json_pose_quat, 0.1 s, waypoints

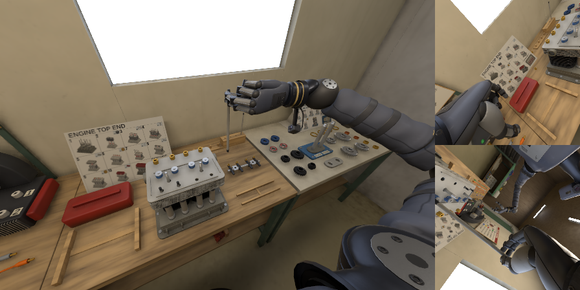R 468 -218 482, 85 53 -1, -53 85 0, 3, tips 15 36 124, 24 54 125, 6 53 126, -10 43 56, -22 42 51. L 469 371 351, -1 0 -100, -91 42 1, 43, tips 15 -7 125, 15 -87 126, 6 -43 74, -10 -40 66, -21 -39 60. Base. Head -23 39. Camera 128 -34 626, 72 -31 -63, -39 -92 0
{"right": {"position": [0.468, -0.218, 0.482], "rotation": [0.678, -0.194, 0.682, 0.195], "gripper": 0.003, "thumb": [0.015, 0.036, 0.124], "index": [0.024, 0.054, 0.125], "middle": [0.006, 0.053, 0.126], "ring": [-0.010, 0.043, 0.056], "little": [-0.022, 0.042, 0.051]}, "left": {"position": [0.469, 0.371, 0.351], "rotation": [0.003, 0.539, -0.842, -0.002], "gripper": 0.043, "thumb": [0.015, -0.007, 0.125], "index": [0.015, -0.087, 0.126], "middle": [0.006, -0.043, 0.074], "ring": [-0.010, -0.040, 0.066], "little": [-0.021, -0.039, 0.060]}, "base": [0.000, 0.000, 0.000], "head": [-0.404, 0.678]}

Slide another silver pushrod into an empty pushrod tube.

{"right": {"position": [0.443, -0.170, 0.483], "rotation": [0.665, -0.236, 0.666, 0.242], "gripper": 0.000, "thumb": [0.016, 0.051, 0.119], "index": [0.022, 0.048, 0.123], "middle": [0.006, 0.046, 0.122], "little": [-0.021, 0.041, 0.052]}, "left": {"position": [0.470, 0.371, 0.351], "rotation": [0.005, 0.540, -0.842, 0.000], "gripper": 0.042, "ring": [-0.010, -0.039, 0.065]}, "base": [0.000, 0.000, -0.001], "head": [-0.401, 0.679]}
